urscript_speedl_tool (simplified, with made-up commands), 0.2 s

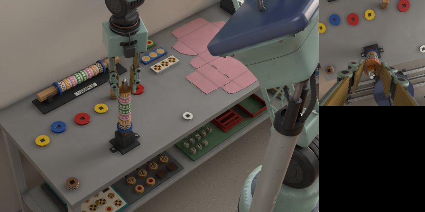R -60 1181 1254, 0 100 0, 95 0 32, 42. Base. Camera 1463, 3 71 70, 100 -4 0

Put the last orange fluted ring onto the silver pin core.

speedl(in_tool([-0.001, 0.001, 0.007, 0.00, 0.00, 0.00]), a=5)
rq_move(180)
set_base([0.000, 0.000, 0.00])
